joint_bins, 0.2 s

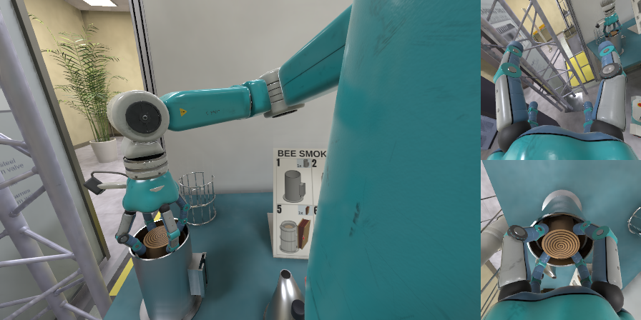R joints 54 56 -66 118 -108 85 -8, 372 -224 169, -1 2 -100, -19 -98 -1, 54, tips 0 -33 123, 33 0 123, 0 33 123, -34 0 123. L joints -6 42 46 113 -60 84 -121, 339 428 422, 56 -82 -14, -78 -57 26, 126, tips 0 73 123, 73 0 123, 0 -73 123, -73 0 123. Torso joints 573. Base. Head -60 20. Camera 122 -81 408, 47 -81 -34, -87 -50 0

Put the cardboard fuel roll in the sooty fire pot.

128 128 128 128 128 128 128 118 128 127 128 129 128 128 128 129 128 127 128 128 128 128 128 128 128 128 128 255 128 128 128 128 128 128 128 128 128 128 128 128 128 128 128 128 128 128
